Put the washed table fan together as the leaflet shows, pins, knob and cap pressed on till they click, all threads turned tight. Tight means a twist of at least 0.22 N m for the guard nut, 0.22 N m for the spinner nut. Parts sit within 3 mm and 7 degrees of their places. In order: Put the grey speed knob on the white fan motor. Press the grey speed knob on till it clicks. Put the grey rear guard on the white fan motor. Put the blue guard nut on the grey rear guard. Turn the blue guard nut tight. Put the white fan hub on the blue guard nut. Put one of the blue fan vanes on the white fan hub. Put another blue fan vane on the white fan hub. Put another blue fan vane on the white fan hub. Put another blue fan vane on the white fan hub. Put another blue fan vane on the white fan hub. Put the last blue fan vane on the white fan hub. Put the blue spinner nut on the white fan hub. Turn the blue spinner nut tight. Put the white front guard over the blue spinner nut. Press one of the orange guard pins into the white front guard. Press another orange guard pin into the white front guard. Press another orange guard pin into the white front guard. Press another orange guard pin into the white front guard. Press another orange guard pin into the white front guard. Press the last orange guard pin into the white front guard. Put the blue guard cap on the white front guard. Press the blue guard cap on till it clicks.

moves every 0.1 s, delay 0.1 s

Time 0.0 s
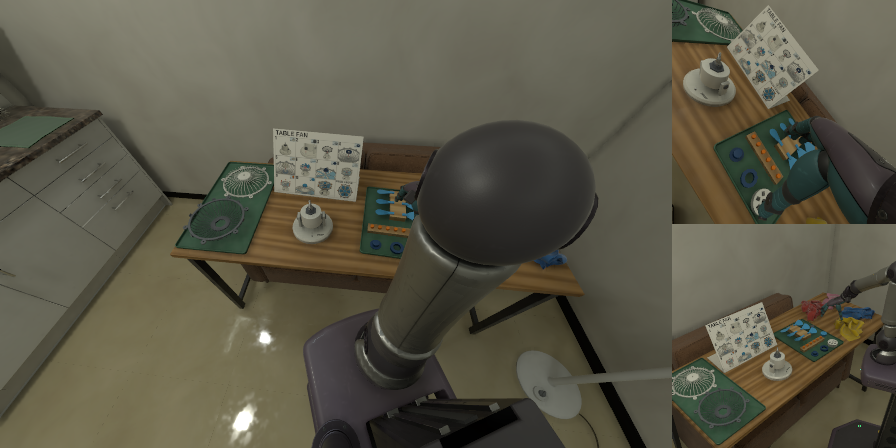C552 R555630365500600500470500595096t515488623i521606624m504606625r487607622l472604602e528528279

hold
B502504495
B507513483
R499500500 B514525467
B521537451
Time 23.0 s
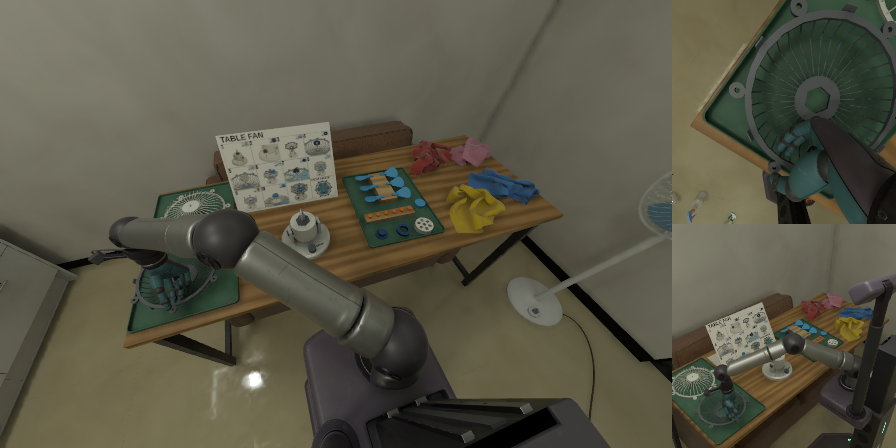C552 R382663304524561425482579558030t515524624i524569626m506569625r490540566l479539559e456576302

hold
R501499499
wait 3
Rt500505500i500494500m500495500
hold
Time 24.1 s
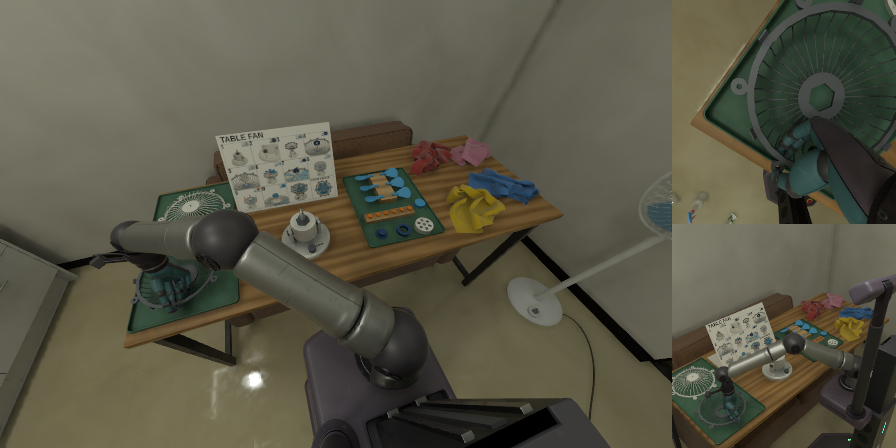C552 R382664303524561425481579559017t515530624i524561626m506562626r490540566l479539559e456575302

Rt500504500i500494500m500494500
Rt500504500i500494499m500494499
Rt500504500i500495499m500494499
Rt500501500i499499499m500495500
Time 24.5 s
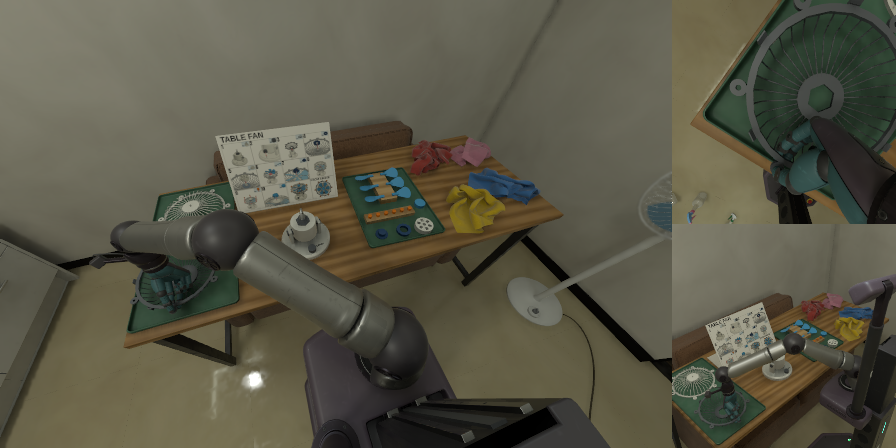C552 R382664303524561425482579559007t515534625i524555626m506555625r490540566l479539559e456575302

Rt500505499i499496499m500499499
Rt501513496i498493498m500496497r500500498l500500498
Rt502520493i498489496m499493495r500500497
Rt502520492m499492495l501500497
Ri497488496m499490496r500500497
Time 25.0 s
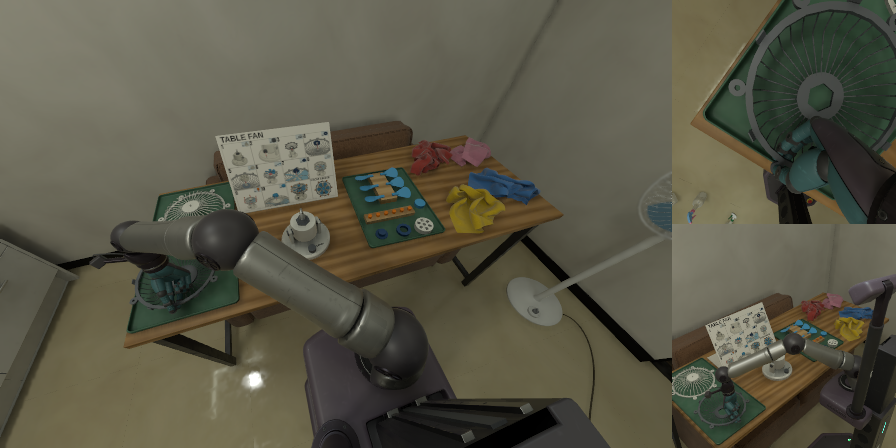C552 R382664303524561425482579559003t515536624i524554626m506554625r490540564l479539558e456575302

Ri497489496r500500497l501501497
R501493500
R501484500m499491495r500500497l500500498
R506472502t504518494l500500498
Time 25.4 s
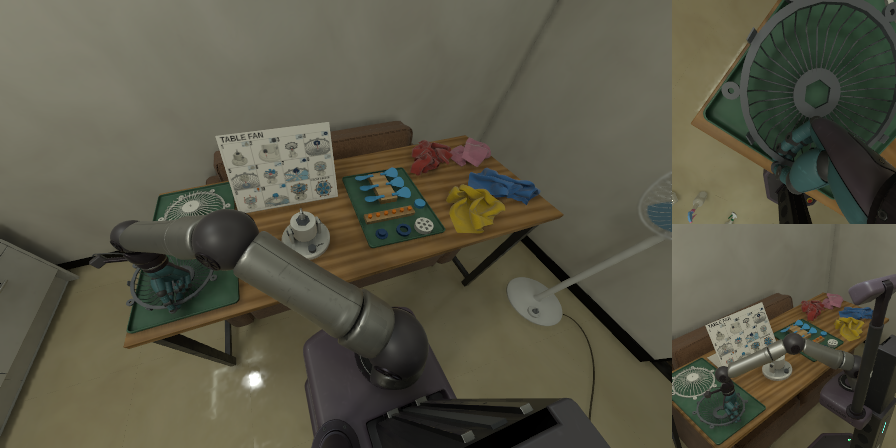C552 R382663303524561425482579558002t514536624i525553626m506554626r491540561l479540555e456575302

R514461505500501501500r500501497l500500498
R527456510501503501500
R538455515501505500500
R547459518501506500500r499501498l500501499
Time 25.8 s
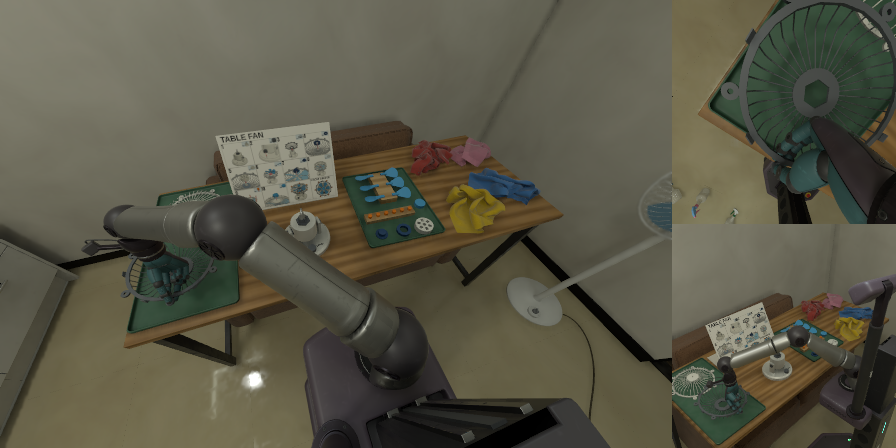C552 R388650306522562424482579559002t514536624i525553626m506554625r491541558l479540553e462567301

R551463520500506500500
R554466521500507500500
R555468522500507500500
R556470523500507500500t505519493i496489495r500501499l500501499
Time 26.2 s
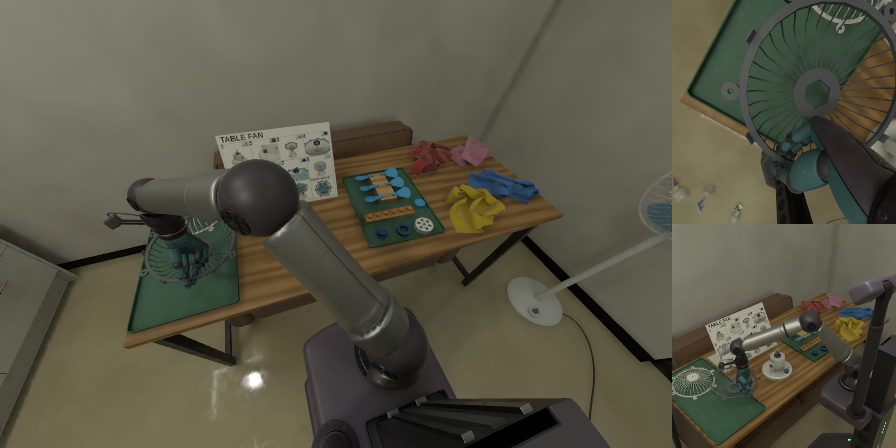C552 R405637313516561423487579560002t514536624i525553626m506554625r490542556l478541552e476551301

R556472523500507500500
R557474523501507499500
R558475523501507499500
R558477523501507499500
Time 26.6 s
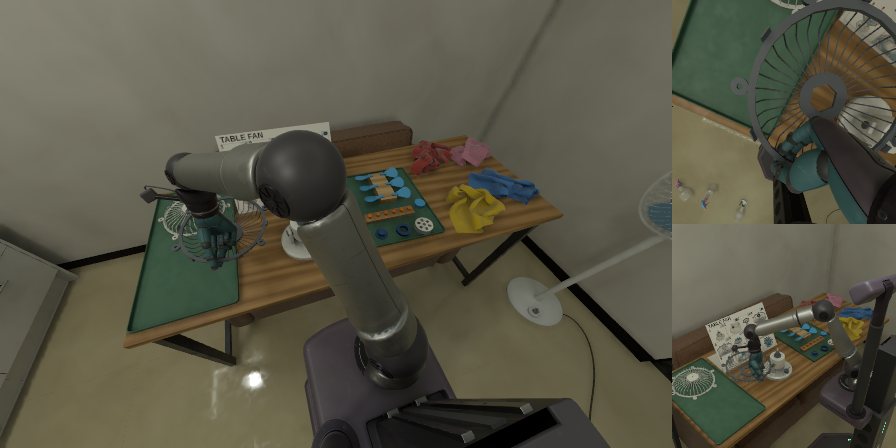C552 R424628321509561422493579561002t515536624i523553625m506553625r490543556l478542551e491541299

R559478523500507500500
R559480523500507500500
R560482524500507500500
R559484524501507500500
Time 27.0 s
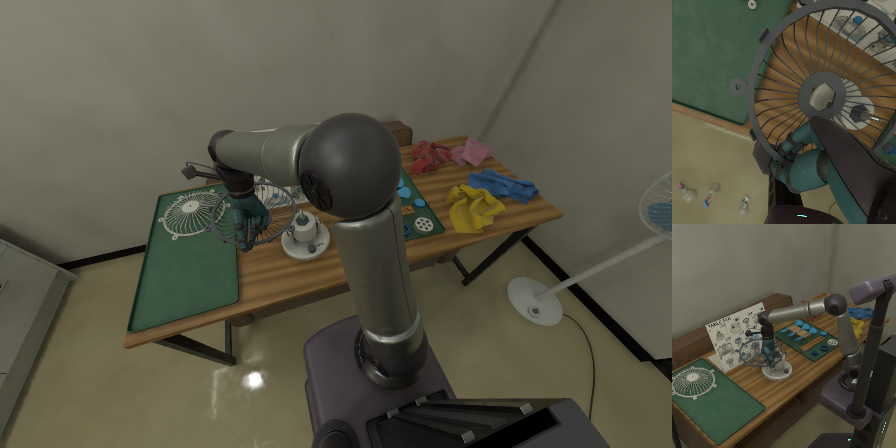C552 R444620329501561421499579561002t515536624i523553625m506553625r490543556l478542551e504534295

R559488524501506500500
R554493521501505500500
R546499517500504500500
R532502511
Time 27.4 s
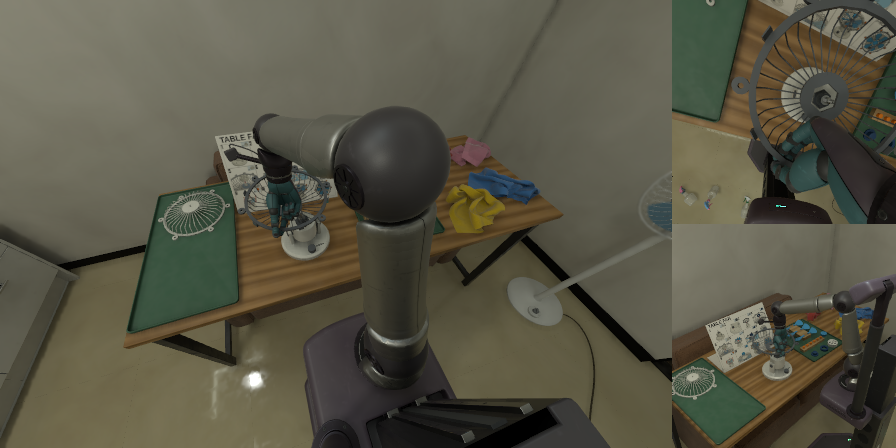C552 R463617338495562421503579561002t515537624i523553625m506553625r490543556l478542551e512531292

R517502506
Rt503518493m499490495r500501500
R502499500
R501499499501500499500
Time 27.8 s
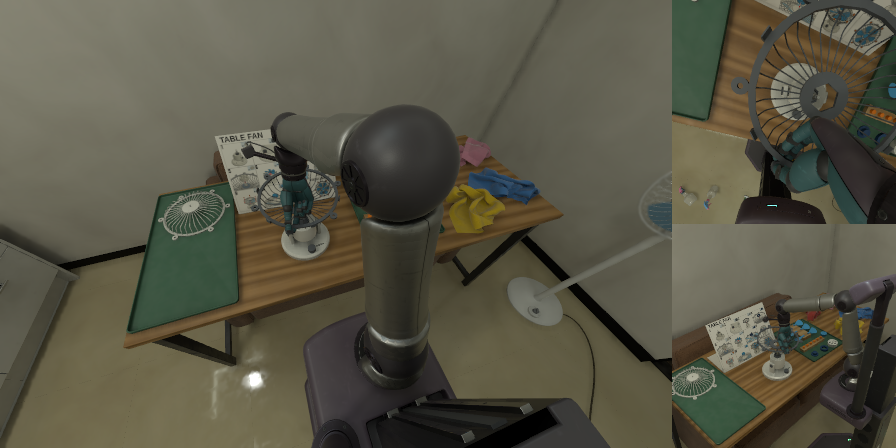C552 R469618340494561421504579561001t515537624i523553625m505553625r490543556l478542551e514531292

hold
R501499499
hold
R501504499500500500500
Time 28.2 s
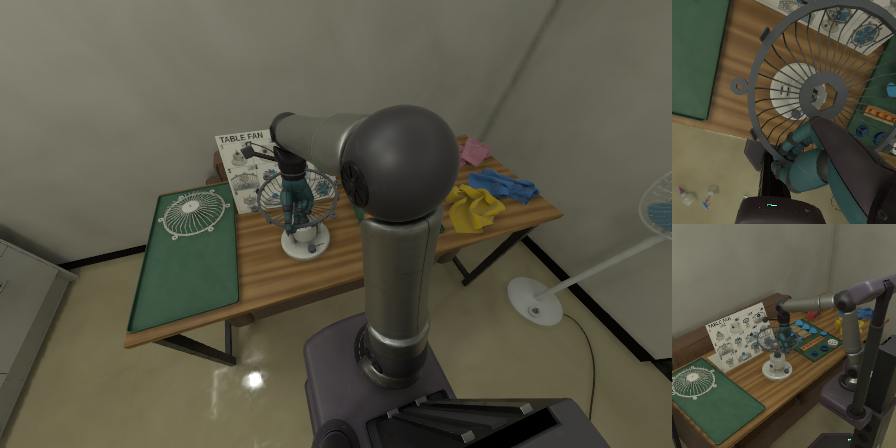C552 R469618340495561421505579561001t515537624i523553625m505553625r490543556l478542551e514531291

R501513499498499498500
R500526497499499497500
R500538495504499497500
R500542493508500499500t502517493i498489496
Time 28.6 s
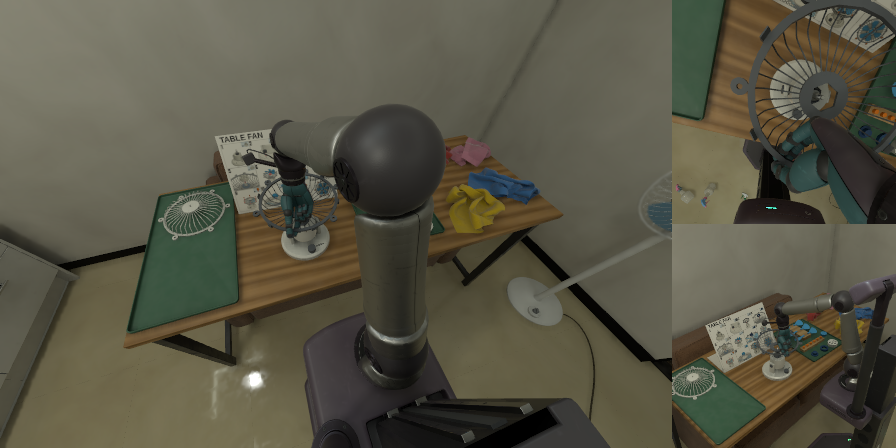C552 R469623340497560420506580560001t515537624i523553625m505553625r490543556l478542551e512532294

R501537493509500500500
R501526495507500500500
R501514498
hold
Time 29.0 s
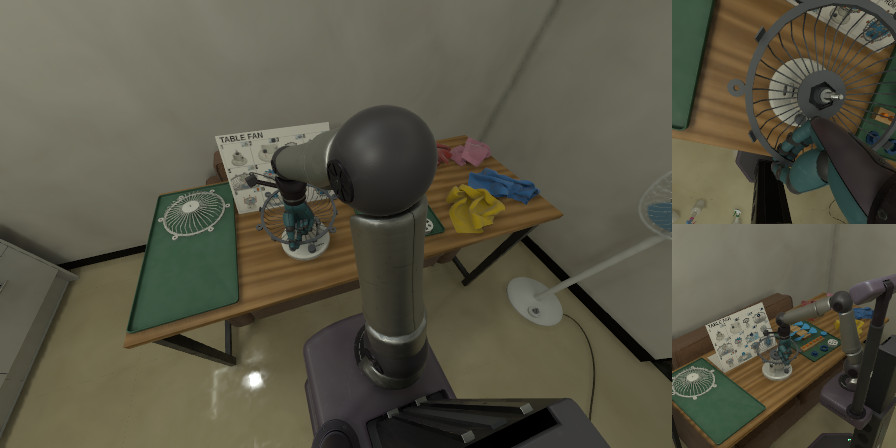C552 R469636338497567426506574567001t514537623i523553626m505553625r490543556l478542551e511532294

hold
R502499499501500500500
hold
R501500499502501500500
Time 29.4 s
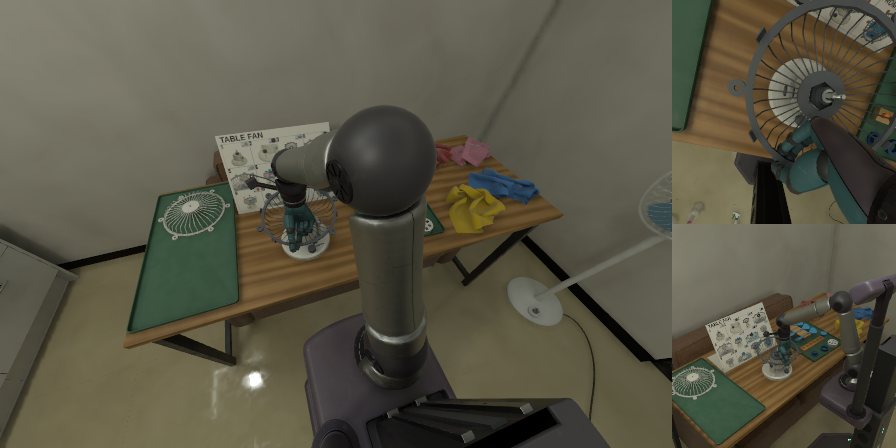C552 R469637338497567426507574567002t514537623i523553626m505553625r490543556l478542551e510532294

R501503499503503499500
R501504499503503499500
R501505499
R502503500
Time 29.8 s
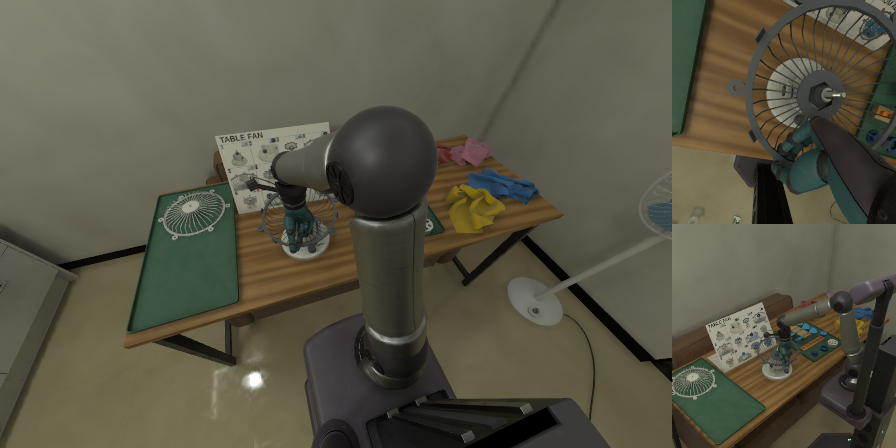C552 R469638338496569428509572569002t514537623i523553626m505553625r490543556l478542551e510532294

R502502501
R502500503
R501499504
R501497504499501500500
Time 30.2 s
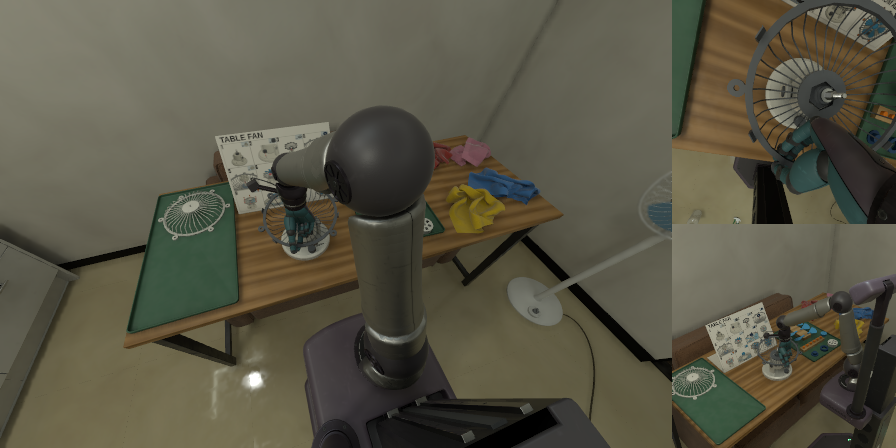C552 R469639339496569428509572569001t514537623i523553626m505553625r490543556l478542551e510533294

R501495503496500500500
R502493503493500501500
R502492504491500501500
R502493503492500501500
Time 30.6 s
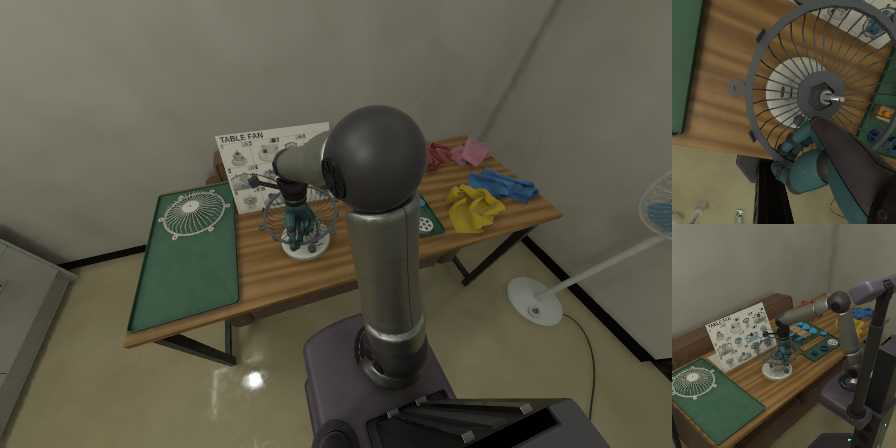C552 R469637340495564423509577563002t514536623i523553626m505553625r490543556l478542551e509534298

R501495501494500500500
hold
R501499499
hold
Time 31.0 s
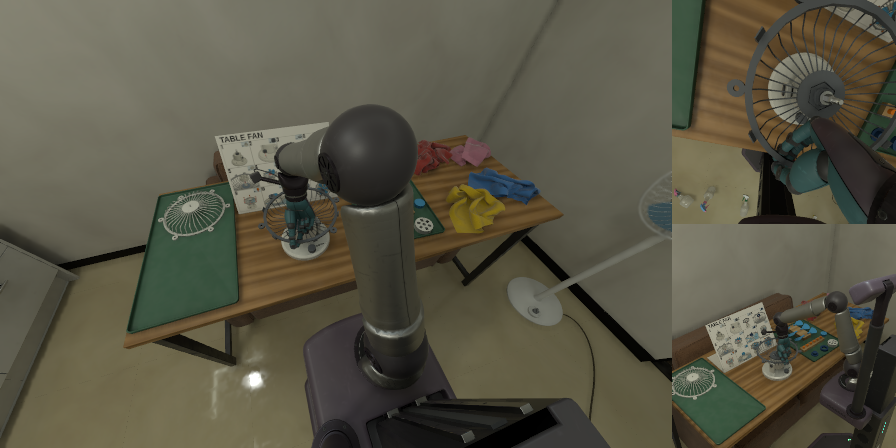C552 R469636340495559420509580559001t514536623i523553626m505553625r490543556l478542551e508535300

hold
R501499499500500500500t501509497i499495498m500495497
Rt501500500i500499500m500499500
Rt500498500i500502500m500502500
Rt500496500i500504500m500504500
Rt500491500i501512499m500511499r500499502l500499501
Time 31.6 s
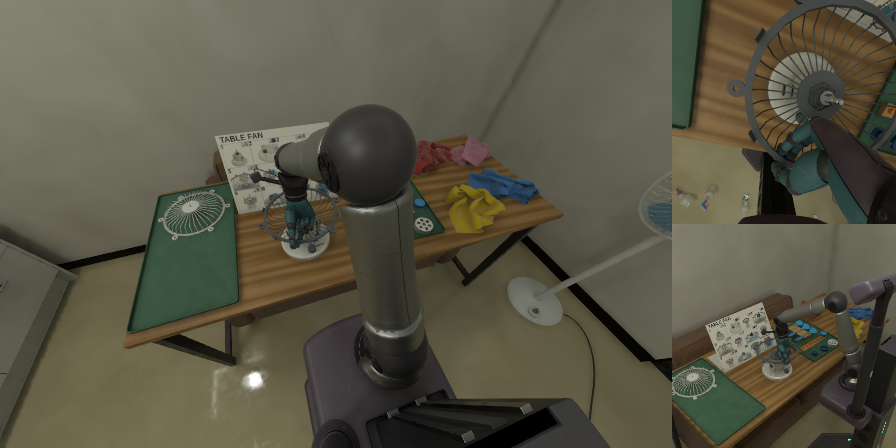C552 R469636340495559419509581558005t514534624i523555626m505555626r490543556l478542551e508535300

Rt501490500i500513499m501512499r500496504l501497503
Rt501495501i500508500m501509500r500499505l501498505
Rt501500500i500502500m501503500r500499503
R502499501t501503500m501499500r500501505l500500502
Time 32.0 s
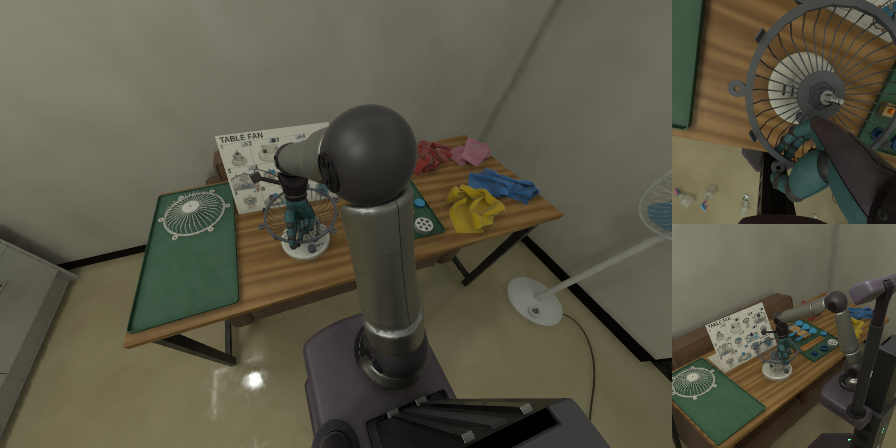C552 R469636340495559419509580559026t514526624i523567625m506567625r490541560l479539554e508535300

R502497503t500502500i500499500m500499500l500500503
R502495506
R502493508r500500502l500500503
R502490509
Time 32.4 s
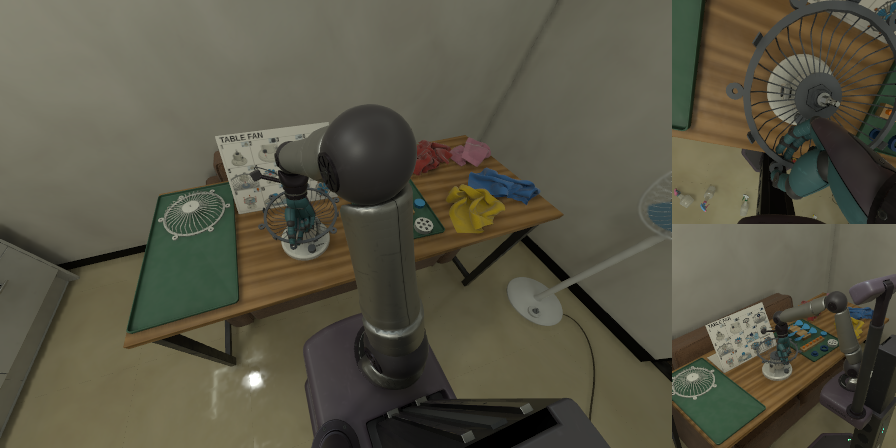C552 R469635341495559420509580559023t515528624i524566625m506566625r490541564l478539558e508535300

R501485509r500499501
R501480507r500499501l501500501
R501476503
R502480501
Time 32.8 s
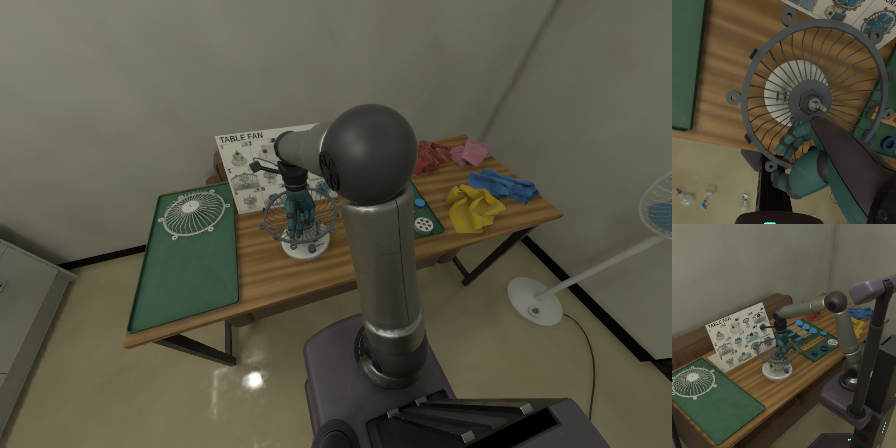C552 R469630345495559420509580559023t515528624i524566625m506566625r490540566l479539559e508535300

R501487499
R501495499
hold
hold
